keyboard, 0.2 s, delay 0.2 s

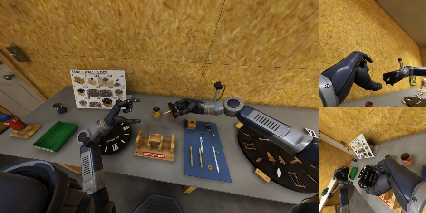R 69 367 348, -93 21 -31, -24 30 92, 34, tips 15 13 124, 15 78 125, 6 45 63, -10 42 56, -22 42 51. L -98 341 318, 98 12 17, -1 83 -55, 51, tips 15 -2 125, 15 -92 125, 6 -44 74, -10 -40 66, -21 -39 60. Base. Camera 634, 0 70 71, 100 0 0

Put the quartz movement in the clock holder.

R> a9 r6 s5 k4 e4 j2 x15 L> d18 f1 w1 i1 e1 l2 x1
